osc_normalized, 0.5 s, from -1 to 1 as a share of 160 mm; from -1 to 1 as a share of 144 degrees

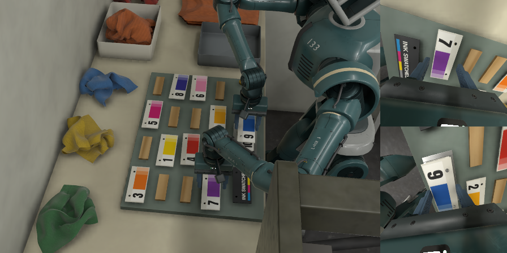R 274 42 92, 0 -1 -100, 100 -6 0, 57. L 387 272 66, 0 0 -100, 100 -3 0, 66. Base. Camera 439 1241 1334, 1 -69 -72, -100 -4 2

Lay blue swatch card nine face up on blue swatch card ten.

[0.002, -0.005, -0.035, 0.000, 0.000, 0.000, 0.05, 0.000, 0.000, 0.000, 0.000, 0.000, 0.000, -0.20, 0.000, 0.000, 0.000]
